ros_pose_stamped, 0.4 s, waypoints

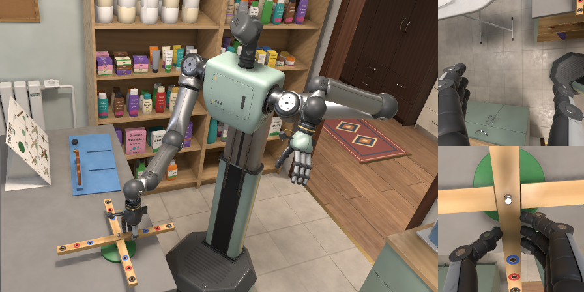R 621 -80 918, 1 -1 -100, -52 -85 0, 24, tips 0 -22 144, 23 21 146, 0 20 146, -23 20 146. L 361 393 1349, 42 3 -91, -59 -75 -29, 126, tips 0 76 145, 23 -74 147, 0 -74 147, -23 -74 147. Base. Camera 1455 697 2151, -73 -39 -56, -55 82 14
right_pose: {position: {x: 0.6207, y: -0.0801, z: 0.9184}, orientation: {x: 0.963, y: -0.270, z: 0.005, w: 0.004}}
right_gripper: {position: 0.0242}
right_thumb: {thumb_x: 0.0000, thumb_y: -0.0217, thumb_z: 0.1443}
right_index: {index_x: 0.0230, index_y: 0.0205, index_z: 0.1465}
right_middle: {middle_x: 0.0000, middle_y: 0.0202, middle_z: 0.1464}
right_ring: {ring_x: -0.0230, ring_y: 0.0200, ring_z: 0.1462}
left_pose: {position: {x: 0.3606, y: 0.3925, z: 1.3494}, orientation: {x: -0.916, y: 0.339, z: -0.197, w: 0.087}}
left_gripper: {position: 0.1261}
left_thumb: {thumb_x: 0.0000, thumb_y: 0.0758, thumb_z: 0.1449}
left_index: {index_x: 0.0230, index_y: -0.0741, index_z: 0.1465}
left_middle: {middle_x: 0.0000, middle_y: -0.0741, middle_z: 0.1465}
left_ring: {ring_x: -0.0230, ring_y: -0.0741, ring_z: 0.1465}
base: {forward: 0.0000, left: 0.0000, turn_left: 0.000}

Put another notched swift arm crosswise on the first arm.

right_pose: {position: {x: 0.6207, y: -0.0797, z: 0.9158}, orientation: {x: 0.963, y: -0.269, z: 0.006, w: 0.003}}
right_gripper: {position: 0.0096}
right_thumb: {thumb_x: 0.0000, thumb_y: -0.0037, thumb_z: 0.1373}
right_index: {index_x: 0.0230, index_y: 0.0124, index_z: 0.1434}
right_middle: {middle_x: 0.0000, middle_y: 0.0082, middle_z: 0.1424}
right_ring: {ring_x: -0.0230, ring_y: 0.0140, ring_z: 0.1442}
left_pose: {position: {x: 0.3603, y: 0.3922, z: 1.3496}, orientation: {x: -0.915, y: 0.339, z: -0.198, w: 0.088}}
base: {forward: 0.0000, left: 0.0001, turn_left: 0.000}
